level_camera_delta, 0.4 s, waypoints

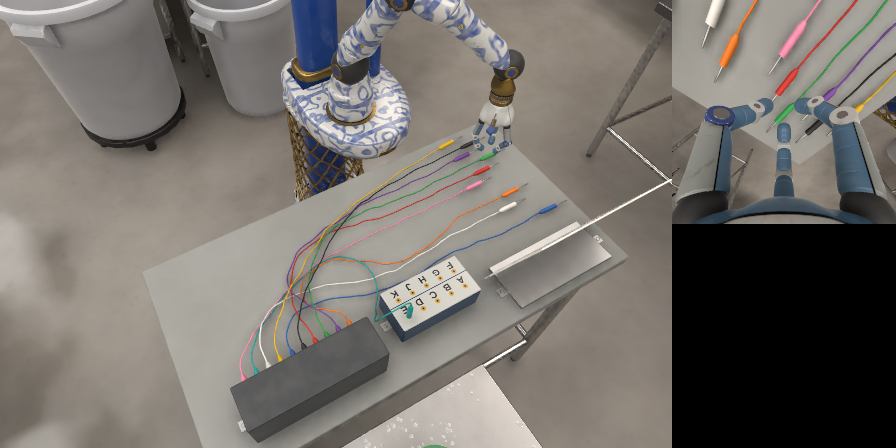R 403 1028 958, 1 99 -13, -59 11 80, 30, tips 0 -23 146, 19 11 147, -20 12 147. Base. Camera 2007, -3 83 56, 100 4 0

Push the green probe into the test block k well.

R521527532505503496501t500500500i500500500m500500500 B500500500
